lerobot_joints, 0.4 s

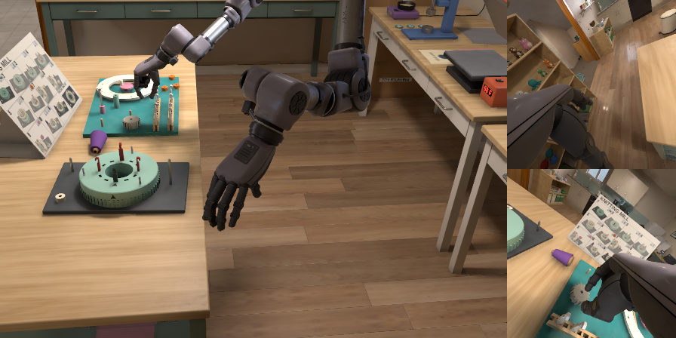R joints -44 19 113 -26 -45 72, 234 -407 140, 7 -1 -100, 76 -65 6, 7, tips 15 31 125, 22 62 126, 5 44 74, -11 40 66, -27 38 60. L joints 24 25 91 25 -78 0, 592 425 327, 0 0 -100, -100 0 0, 96, tips 15 12 123, 26 -105 124, 5 -106 125, -16 -106 122, -40 -102 103. Torso joints 787. Base. Camera 1149 1031 947, -59 -59 -55, -72 69 3
{"right_j1.pos": -43.8, "right_j2.pos": 18.8, "right_j3.pos": 112.7, "right_j4.pos": -26.0, "right_j5.pos": -44.9, "right_j6.pos": 72.1, "right_grip.pos": 8, "right_thumb_x.pos": 14.7, "right_thumb_y.pos": 30.5, "right_thumb_z.pos": 124.8, "right_index_x.pos": 21.8, "right_index_y.pos": 62.1, "right_index_z.pos": 125.6, "right_middle_x.pos": 5.0, "right_middle_y.pos": 43.7, "right_middle_z.pos": 74.0, "right_ring_x.pos": -11.3, "right_ring_y.pos": 40.3, "right_ring_z.pos": 65.9, "right_little_x.pos": -27.0, "right_little_y.pos": 37.5, "right_little_z.pos": 59.6, "left_j1.pos": 24.3, "left_j2.pos": 24.6, "left_j3.pos": 90.8, "left_j4.pos": 24.6, "left_j5.pos": -78.0, "left_j6.pos": 0.3, "left_grip.pos": 100, "left_thumb_x.pos": 15.0, "left_thumb_y.pos": 12.0, "left_thumb_z.pos": 123.1, "left_index_x.pos": 25.9, "left_index_y.pos": -105.4, "left_index_z.pos": 124.4, "left_middle_x.pos": 5.0, "left_middle_y.pos": -106.2, "left_middle_z.pos": 125.3, "left_ring_x.pos": -16.1, "left_ring_y.pos": -106.3, "left_ring_z.pos": 121.7, "left_little_x.pos": -39.7, "left_little_y.pos": -102.0, "left_little_z.pos": 103.2, "t1.pos": 786.9, "forward.pos": 0.0, "left.pos": 0.0, "turn_left.pos": 0.0}

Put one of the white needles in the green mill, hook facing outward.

{"right_j1.pos": -51.7, "right_j2.pos": 26.0, "right_j3.pos": 109.9, "right_j4.pos": -30.0, "right_j5.pos": -52.1, "right_j6.pos": 101.1, "right_grip.pos": 8, "right_thumb_x.pos": 15.1, "right_thumb_y.pos": 31.0, "right_thumb_z.pos": 124.8, "right_index_x.pos": 21.8, "right_index_y.pos": 61.8, "right_index_z.pos": 125.7, "right_middle_x.pos": 5.0, "right_middle_y.pos": 43.7, "right_middle_z.pos": 73.4, "right_ring_x.pos": -11.4, "right_ring_y.pos": 40.3, "right_ring_z.pos": 66.0, "right_little_x.pos": -27.1, "right_little_y.pos": 37.5, "right_little_z.pos": 59.7, "left_j1.pos": 24.3, "left_j2.pos": 24.6, "left_j3.pos": 90.8, "left_j4.pos": 24.5, "left_j5.pos": -78.0, "left_j6.pos": 0.3, "left_grip.pos": 100, "left_thumb_x.pos": 15.0, "left_thumb_y.pos": 11.9, "left_thumb_z.pos": 123.1, "left_index_x.pos": 25.9, "left_index_y.pos": -105.4, "left_index_z.pos": 124.4, "left_middle_x.pos": 5.0, "left_middle_y.pos": -106.2, "left_middle_z.pos": 125.3, "left_ring_x.pos": -16.1, "left_ring_y.pos": -106.3, "left_ring_z.pos": 121.7, "left_little_x.pos": -39.7, "left_little_y.pos": -102.0, "left_little_z.pos": 103.2, "t1.pos": 786.8, "forward.pos": 0.0, "left.pos": 0.2, "turn_left.pos": 0.0}
